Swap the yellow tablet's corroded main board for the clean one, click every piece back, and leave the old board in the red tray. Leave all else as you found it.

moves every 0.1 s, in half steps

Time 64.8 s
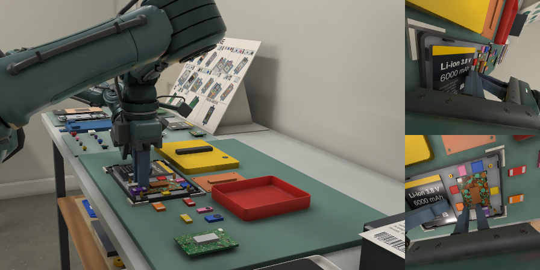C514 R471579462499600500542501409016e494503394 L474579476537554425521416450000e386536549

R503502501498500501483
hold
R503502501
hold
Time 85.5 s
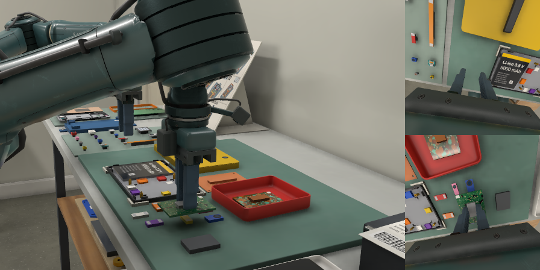C514 R493573428499600499542500409017e498504353 L458567511500600500542500409032e391515547

R457500605e508488609
R456500603e501492607
R458500602e494496605
R461500599e487500599
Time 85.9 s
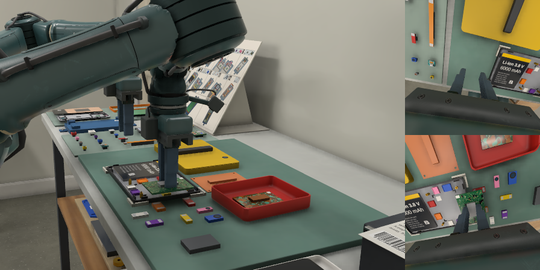C514 R484573451498600499542500409017e499502377 L458567511500600500542500409032e391515547

R464502589502502499500e483504588
R475510561
R487516533502500499500
R496516512
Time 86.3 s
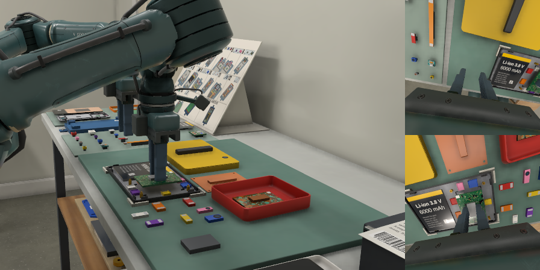C514 R479576462499600500542500409017e496503391 L458567511500600500542500409032e391515547

R501510502
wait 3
R500500500
hold
hold
R500506500
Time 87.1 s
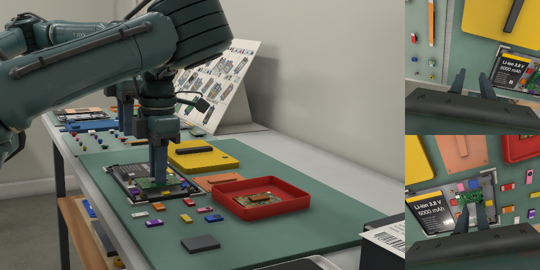C514 R479577462499600500542500409017e496504392 L458567511500600500542500409032e391515547

R502512499
R502512499
R500510500
R500508500
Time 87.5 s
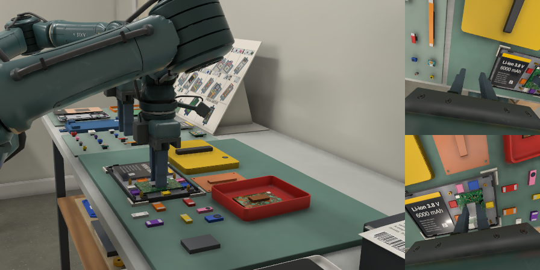C514 R479579462499600500542500409017e496505392 L458567511500600500542500409032e391515547

R500506500
R500504500
hold
hold
R500500500
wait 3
R500500500500500500511
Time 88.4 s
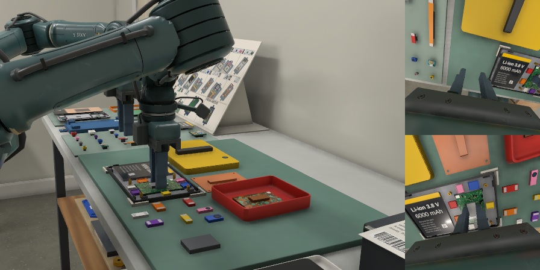C514 R479579462499600500542500409017e496506392 L458567511500600500542500409032e391515547

hold
hold
hold
R500496500
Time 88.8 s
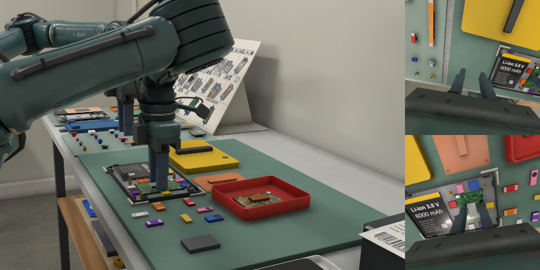C514 R479579462499600500542500409028e496506392 L458567511500600500542500409032e391515547

R500486500
R503476490
R504472466
R507476441
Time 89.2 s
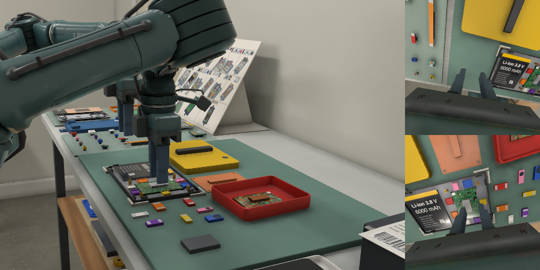C514 R480574457499600500542501409028e497503388 L458567512500600500542500409032e391515547

R512486420
R516496408498500501494
R516500404e506496405
R513502407e500498408
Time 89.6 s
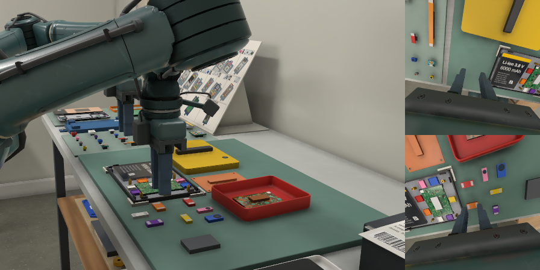C514 R483573438499600500542500409022e499502369 L458567511500600500542500409032e391515547

R510504417e498504413
R510508432e496508429
R507516457500500500500e497510458
R503518480
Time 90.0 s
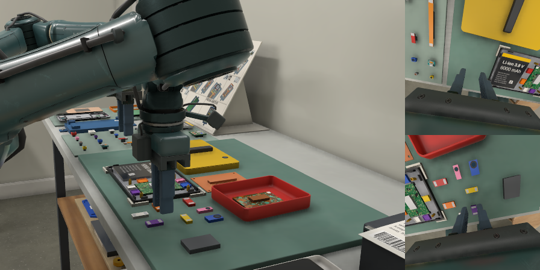C514 R484576425499600500542501409022e498503354 L458567511500600500542500409032e391515547

hold
hold
hold
hold
hold
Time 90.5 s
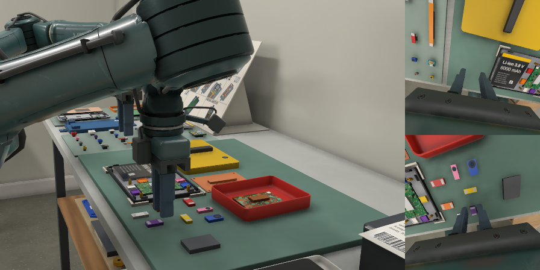C514 R485577425499600500542500409022e498504353 L458567511500600500542500409032e391515547

R498514501
R496526501
R496522500
R500512500
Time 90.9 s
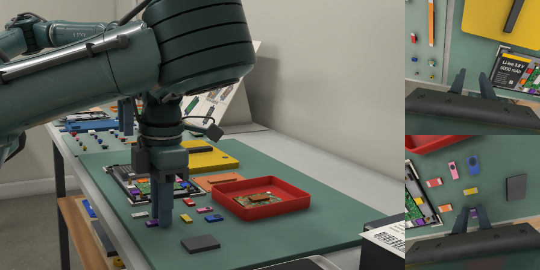C514 R484581425499600500542500409022e499506354 L458567511500600500542500409032e391515547

hold
R500502500
R500500500500500500478
hold
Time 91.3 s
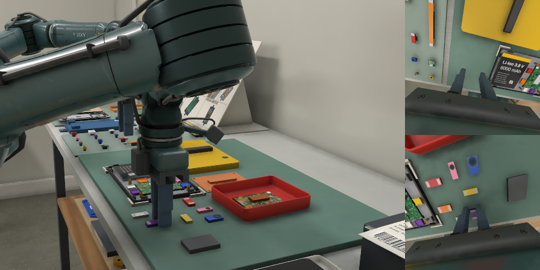C514 R484581425499600500542500409018e499506355 L458567511500600500542500409032e391515547

R500500500
hold
R500498500
R500484500
R498470505
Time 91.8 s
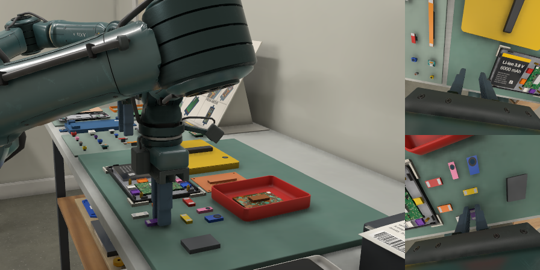C514 R484580425499600500542500409013e499506354 L458567511500600500542500409032e391515547

R489466532
R481472561e499476565
R473484584e498478593
R468494594e497490602
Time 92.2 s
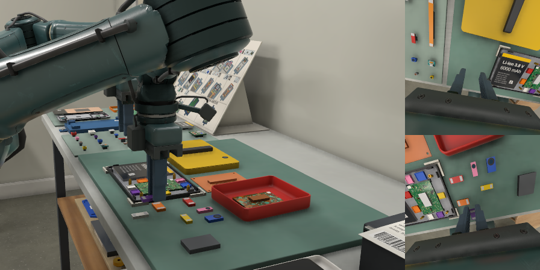C514 R480574437499600500542500409013e499501366 L458567511500600500542500409032e391515547

R468500594e492498600
R473502584
R480506559
R488512535
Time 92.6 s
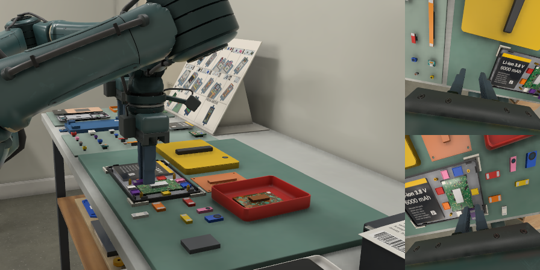C514 R475574453499600499542500409013e497501385 L458567512500600500542500409032e391515547

R495512515
R500508504
R500504500
hold
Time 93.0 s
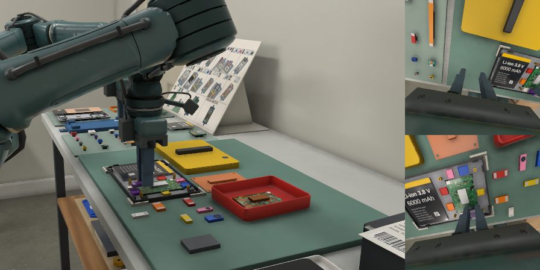C514 R474576456499600500542501409013e497503387 L458567511500600500542500409032e391515547

hold
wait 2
R502506499
R502512499
R499514498498502501500
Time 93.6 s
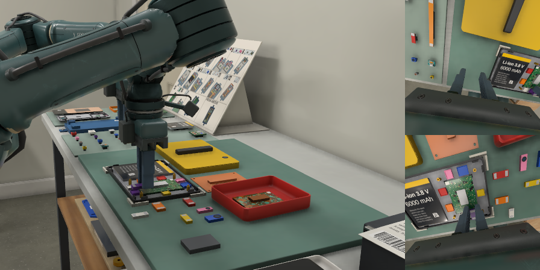C514 R474577456499600500542500409013e497503387 L458567511500600500542500409032e391515547

R497512499
R500518500500500500500
R500526500
R500528500
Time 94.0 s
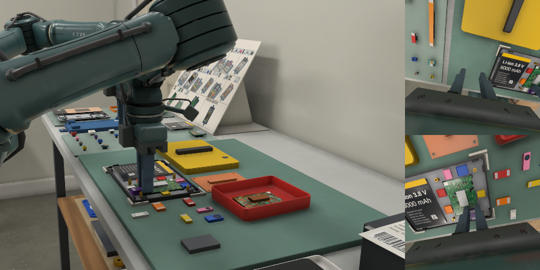C514 R474579456499600500541500409013e497504388 L457567511500600500542500409032e391515547

hold
hold
hold
R500514500
R500502500
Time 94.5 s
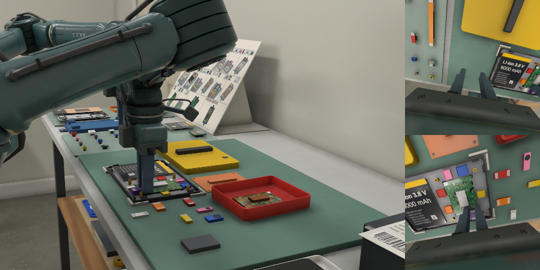C514 R474579456499600499541500409013e497504388 L457568511500600500542500409032e391515547

R500500500
R500500500500500500510
R500500500500500500506
hold
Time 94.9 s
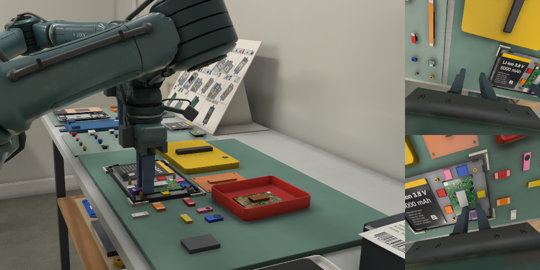C514 R474579456499600499541500409019e497504388 L458567512500600500542500409032e391515547

hold
R500498500
R500484500
R501468491
R507472458e503478454
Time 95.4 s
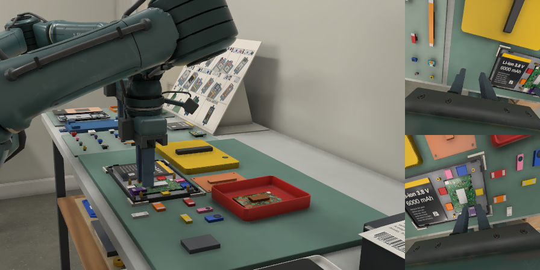C514 R474575454499600500542500409019e497503386 L458567512500600500542500409032e391515547

R515484423e508482422
R519494405e510492404
R518502407500498500500e506502405
R511514435
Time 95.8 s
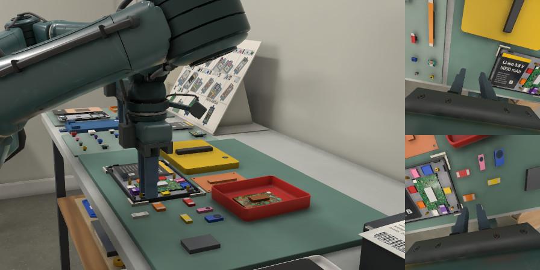C514 R477574437499600500542500409019e498501367 L458567511500600500542500409032e391515547

R506522466
R503516486
hold
hold
hold
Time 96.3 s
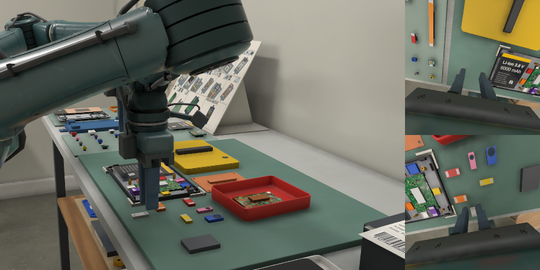C514 R478577432499600500542500409019e499502363 L458567511500600500542500409032e391515547

hold
R497512499
R496522500
R496520500
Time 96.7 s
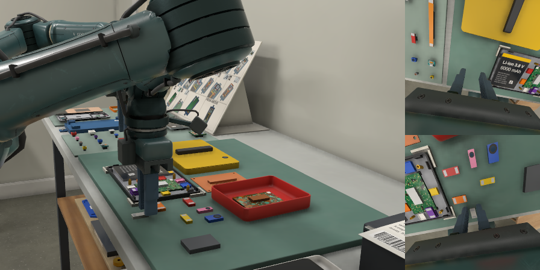C514 R478580432499600500542500409019e499503364 L458567511500600500542500409032e391515547

R498512501
R500506500
R500502500
hold
